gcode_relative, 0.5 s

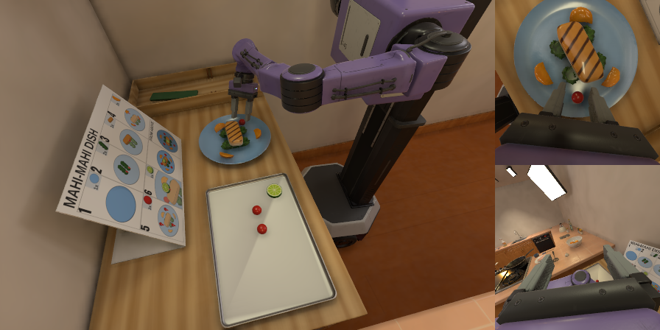R 371 77 554, 22 97 -7, 97 -23 -10, 94. L 500 8 56, 20 35 -92, 87 -50 0, 44. Camera 508 701 593, -1 -64 -77, -99 10 -7

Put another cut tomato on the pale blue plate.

T2 G91 G1 X-4.3 Y107.6 Z22.8 A0.1 B-0.1 C-14.2 S44.3
